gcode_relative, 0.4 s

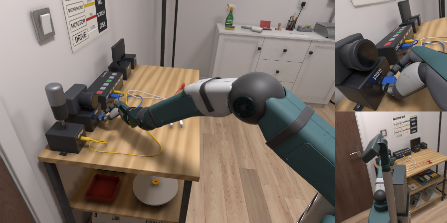R 120 -818 46, 59 -65 -49, -73 -68 2, 5, tips 12 34 123, 15 64 126, 7 45 62. Base. Camera 438 -184 525, -61 -57 -55, -70 71 5

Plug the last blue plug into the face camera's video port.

G91 G1 X-6.0 Y7.4 Z1.1 A0.0 B0.0 C0.0 S0.0
M100 (thumb) -1.2 -5.7 2.2
M100 (index) -1.1 4.8 2.3
